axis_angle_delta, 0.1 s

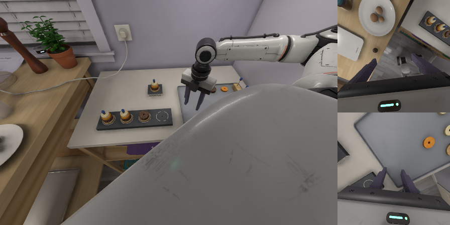R 330 -390 77, 0 1 -100, -98 -22 -1, 52. L 428 241 317, 0 0 -100, 0 -100 0, 128. Base. Head -42 53. Camera 125 -50 516, 45 -40 -80, -67 -74 0

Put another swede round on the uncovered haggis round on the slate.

right position: -2.9 -4.5 -0.5; rotation: -0.53 0.84 -0.11 0.4
left rotation: 0.94 -0.34 -0.01 0.1
base: 0.0 0.0 0.0
head: 0.1 0.0
